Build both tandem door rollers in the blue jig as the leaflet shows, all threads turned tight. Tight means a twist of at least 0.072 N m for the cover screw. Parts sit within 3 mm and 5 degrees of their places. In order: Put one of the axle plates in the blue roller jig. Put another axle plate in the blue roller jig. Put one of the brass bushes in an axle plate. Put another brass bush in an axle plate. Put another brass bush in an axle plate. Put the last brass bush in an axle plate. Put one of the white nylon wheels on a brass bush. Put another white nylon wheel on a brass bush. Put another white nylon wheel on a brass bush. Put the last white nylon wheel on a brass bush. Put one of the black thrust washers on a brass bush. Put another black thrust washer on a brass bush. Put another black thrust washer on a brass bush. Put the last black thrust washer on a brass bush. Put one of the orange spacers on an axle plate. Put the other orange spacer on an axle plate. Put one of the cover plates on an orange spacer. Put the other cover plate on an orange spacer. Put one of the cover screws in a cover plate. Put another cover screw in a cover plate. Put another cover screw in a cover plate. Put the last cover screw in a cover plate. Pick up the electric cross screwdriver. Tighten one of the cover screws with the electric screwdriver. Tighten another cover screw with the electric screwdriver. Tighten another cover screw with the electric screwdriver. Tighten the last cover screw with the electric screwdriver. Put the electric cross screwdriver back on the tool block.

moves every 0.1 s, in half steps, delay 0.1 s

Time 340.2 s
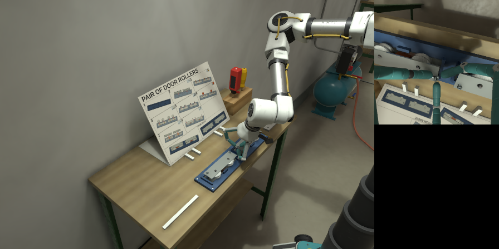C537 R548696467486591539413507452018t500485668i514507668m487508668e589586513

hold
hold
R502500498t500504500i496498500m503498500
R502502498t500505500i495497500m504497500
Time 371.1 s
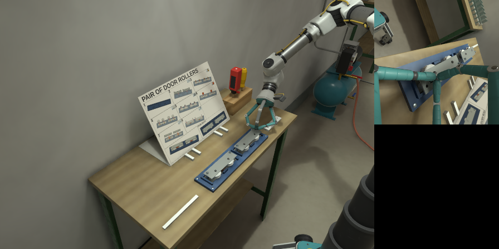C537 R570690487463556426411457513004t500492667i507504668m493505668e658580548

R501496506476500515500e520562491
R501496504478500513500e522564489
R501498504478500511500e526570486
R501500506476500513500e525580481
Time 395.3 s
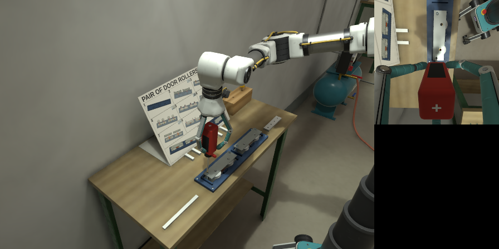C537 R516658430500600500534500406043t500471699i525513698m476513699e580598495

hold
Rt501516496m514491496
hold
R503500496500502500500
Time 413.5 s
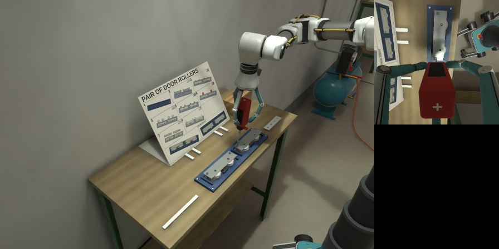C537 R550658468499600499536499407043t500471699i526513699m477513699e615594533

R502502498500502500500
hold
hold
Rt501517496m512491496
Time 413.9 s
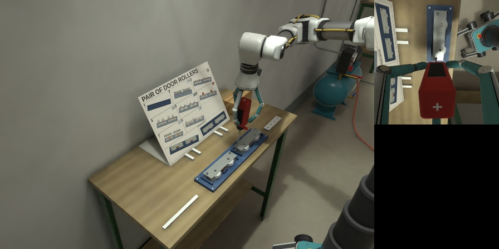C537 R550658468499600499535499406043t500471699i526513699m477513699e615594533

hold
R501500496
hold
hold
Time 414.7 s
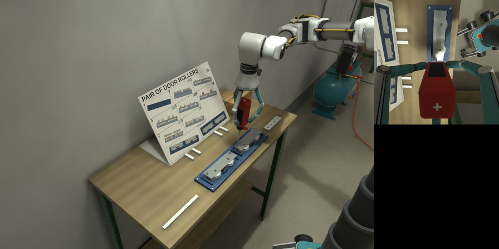C537 R550659468499600499535499406043t500471699i526513699m476513699e615594533

hold
hold
hold
hold
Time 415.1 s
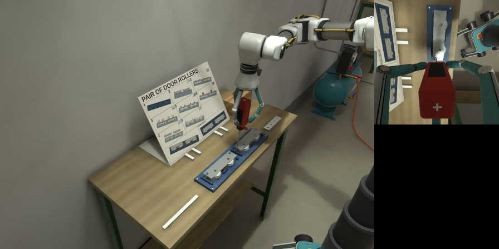C537 R550659468499600499535499406043t500471699i526513699m476513699e615594533

hold
hold
R502502498500502500500
hold
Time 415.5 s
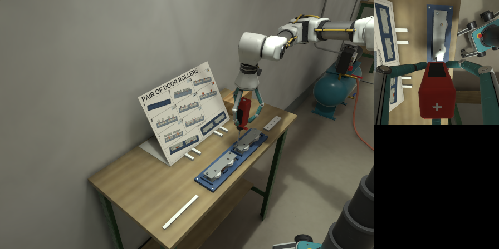C537 R550659468499600499535499406043t500471699i526513699m476513699e615594533

hold
hold
hold
hold
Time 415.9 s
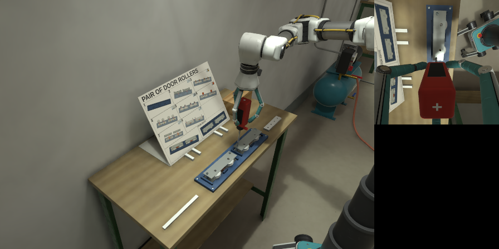C537 R550659468499600499534499406043t500471699i526513699m476513699e615594533

hold
hold
hold
hold
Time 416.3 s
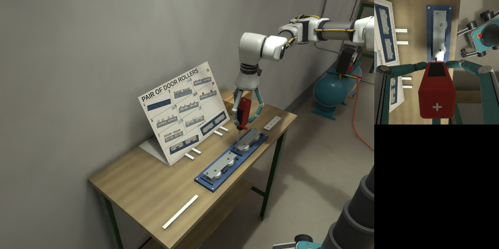C537 R550659469499600499534499406043t500471699i526513699m476513699e615594533

hold
hold
hold
hold
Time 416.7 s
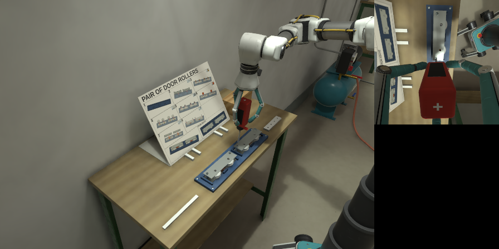C537 R550659468499600499534499406043t500471699i526513699m477513699e615594533

R501500496500502500500
hold
R502496498500500500500t501517496m511489497
hold
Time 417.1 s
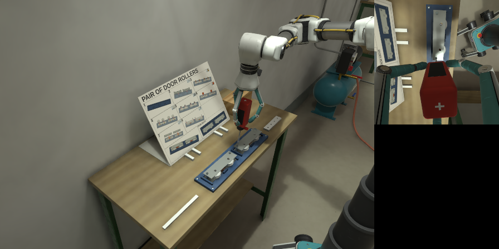C537 R550659468499600499534499406044t500472699i528512699m478514698e615595533

Rt501517496i478487493m509487497
hold
hold
R500496498500494500500t501517496i476486492m510486496
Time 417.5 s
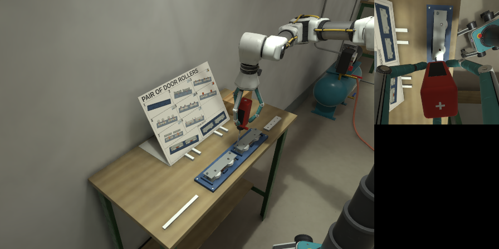C537 R550659468499600499535499406044t500471699i528512699m478514699e616594533

R500496498500486500500
R500496500500480500500
R500496500500480500500
R500496500500482500500
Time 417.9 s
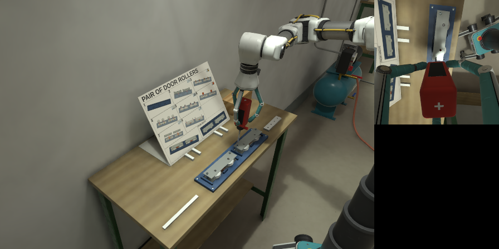C537 R550658469499600498542499409043t500471699i526513699m477513699e616594533

R500496498500486500500
R500492498500488500500
R502486498t501517496i480484492m513490496
R504470501
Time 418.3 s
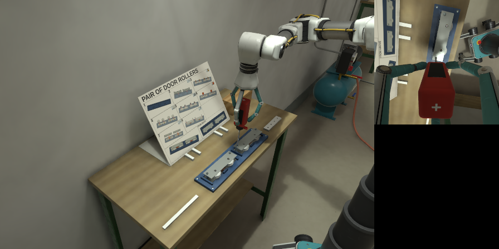C537 R549658469499600498549499413043t500471699i524514699m475511699e616594533

R513456510t501517496m514491496
R536460533502504500500
R560474563502510498500
R578486586502516498500t501517495i481483492m515492495
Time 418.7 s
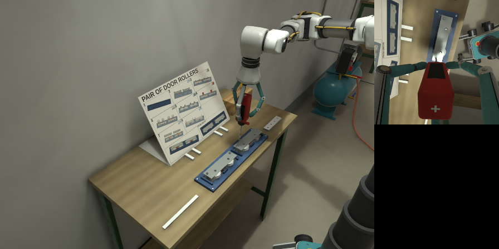C537 R552654472499600498549499413044t500471699i524514699m475511700e617592535

R589492598501518496500
R591494598501518496500
R586496593503516496500t501517496i482483493m514492495
R569504571502512498500
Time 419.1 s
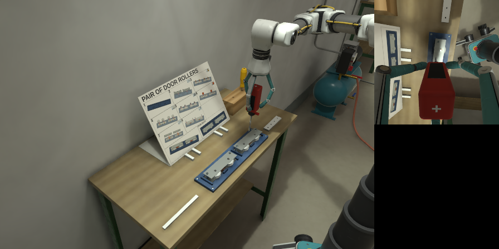C537 R565653487500600499541499409043t500471699i524514699m475512699e634588543

R548514547502508498500
R527514524
hold
Rt501517496i482483493m514493496
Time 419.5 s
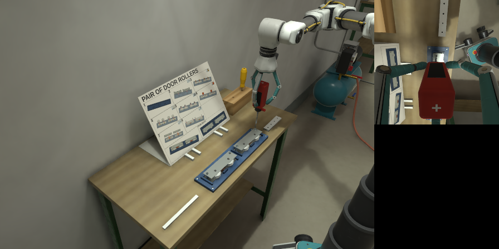C537 R572655495501600499537499407043t500471699i525513699m476512699e647585546

hold
hold
R505498497
R505502497
R507506497
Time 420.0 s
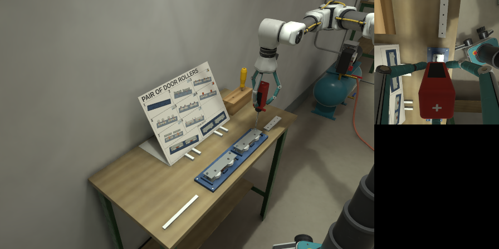C537 R573655495501600500537499407044t500471699i525513699m476512699e647585547

R505510497
R503514496
R503518496500502500500
R501514496
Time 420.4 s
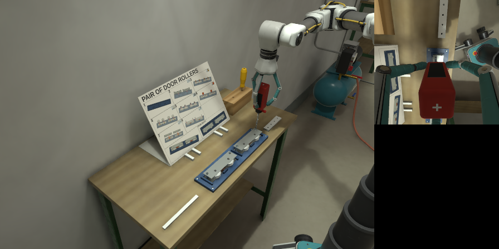C537 R573657495501600500537499407043t500471699i525513699m476512699e648585547

R503514496
hold
hold
hold
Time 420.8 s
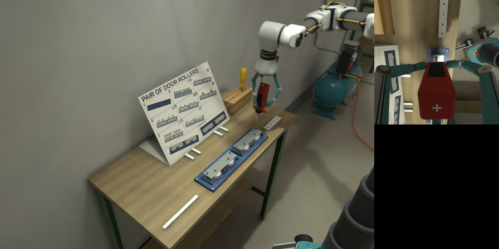C537 R573658495501600500536500407043t500471699i526512699m477513698e648586546

R503514496
hold
hold
hold
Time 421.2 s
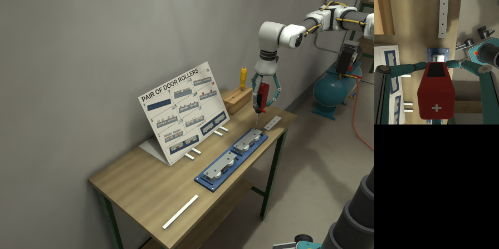C537 R573658495501600500536500407043t500471699i527512699m477513698e648586546

Rt501517496i480485493m511491497
R505514497
hold
hold
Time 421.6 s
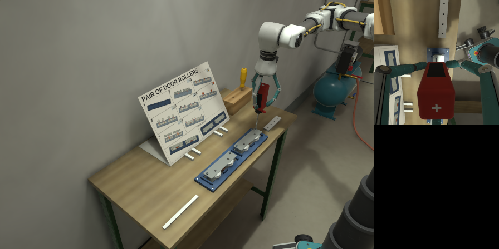C537 R573658495501600500536500407043t500471699i526512698m477512698e648586546

hold
hold
hold
R505514497
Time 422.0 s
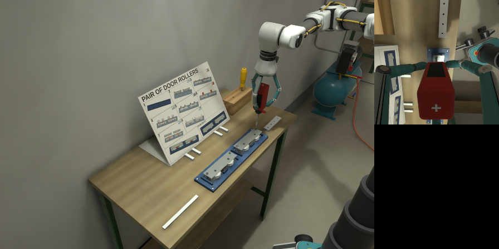C537 R573658495501600500536500407043t500471699i526512698m477512698e648586546

R505514497498502500500
hold
R505512497
R503506496
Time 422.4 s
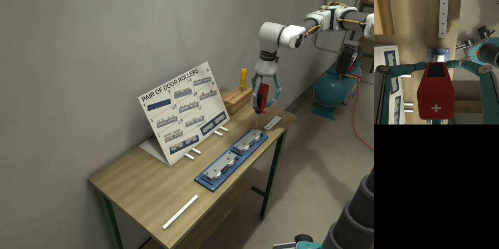C537 R573659495500600500536500407043t500471699i526512698m477512698e648586547

R503498496
hold
hold
hold
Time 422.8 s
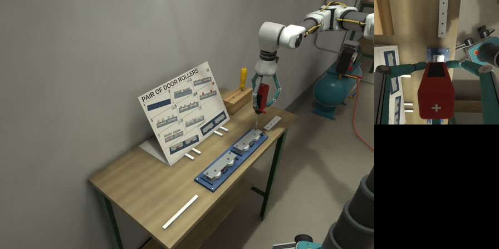C537 R573658495500600500535499406043t500471699i526512698m477512699e648586547

hold
hold
hold
hold
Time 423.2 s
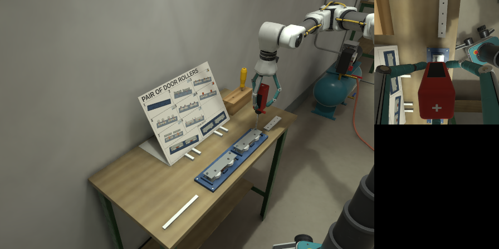C537 R573658495501600499535499406043t500471699i526513698m477512699e648586547

hold
hold
hold
hold
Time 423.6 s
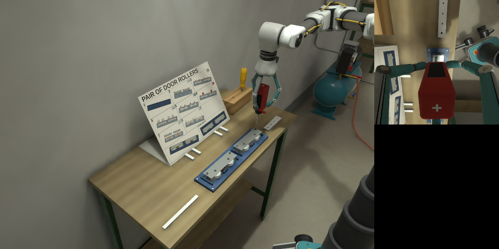C537 R573658495501600499535499406043t500471699i526513698m477512699e648586547

hold
hold
hold
hold
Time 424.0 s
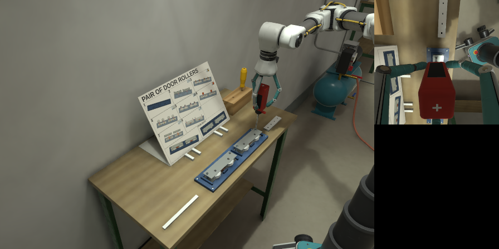C537 R573659495501600499535499406044t500471699i526513698m476512699e648586547

R503498496500502500500
hold
hold
hold
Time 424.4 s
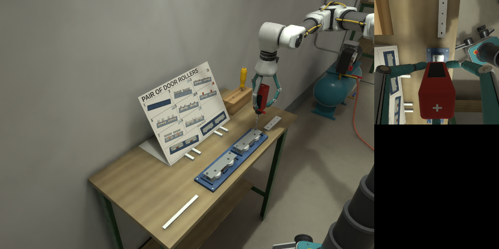C537 R573659495501600499535499406044t500471699i526513698m476512699e648586547

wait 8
R500500498
hold
hold
hold
hold
R503500496500502500500
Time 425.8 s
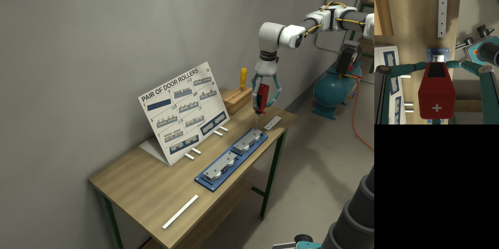C537 R573659495501600499535499406043t500471699i526513698m476512699e648586547

hold
hold
hold
hold
hold
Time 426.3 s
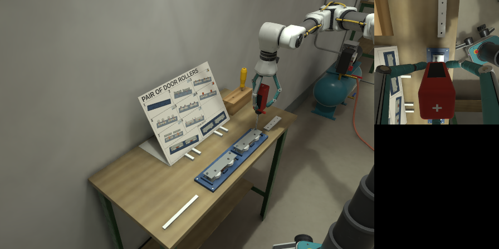C537 R573659495500600500534499406043t500471699i526513698m477512699e648586547

hold
hold
Rt501517496i480485493m512490496
hold
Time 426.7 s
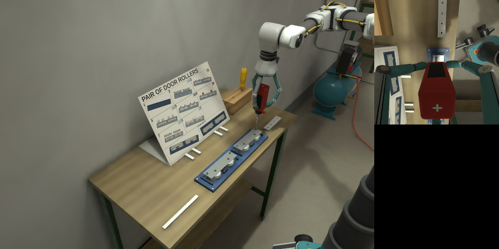C537 R573659495500600500534499406044t500471699i526512698m477513699e648586547

hold
hold
hold
hold
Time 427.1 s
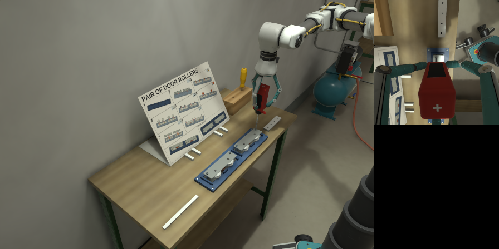C537 R573659495500600500534499406043t500471699i526512698m477513699e648586547

R502496498500500500500
hold
hold
hold
hold
